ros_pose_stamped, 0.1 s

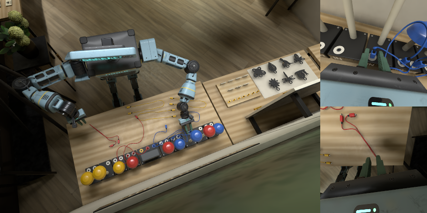R 421 -302 1003, 18 6 -98, 30 -95 -1, 16. L 630 442 857, 86 12 -50, 13 -99 -1, 26. Base. Camera 848 85 2208, -33 13 -94, 24 97 5
right_pose: {position: {x: 0.4207, y: -0.3018, z: 1.0027}, orientation: {x: -0.984, y: -0.149, z: -0.092, w: 0.017}}
right_gripper: {position: 0.0158}
left_pose: {position: {x: 0.6303, y: 0.4422, z: 0.8569}, orientation: {x: -0.865, y: -0.054, z: -0.498, w: 0.036}}
left_gripper: {position: 0.0259}
base: {forward: 0.0000, left: 0.0000, turn_left: 0.000}

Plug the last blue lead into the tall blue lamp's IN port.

right_pose: {position: {x: 0.4206, y: -0.3020, z: 1.0027}, orientation: {x: -0.984, y: -0.149, z: -0.092, w: 0.017}}
left_pose: {position: {x: 0.6303, y: 0.4420, z: 0.8581}, orientation: {x: -0.865, y: -0.054, z: -0.497, w: 0.036}}
left_gripper: {position: 0.0258}
base: {forward: -0.0001, left: -0.0001, turn_left: 0.000}
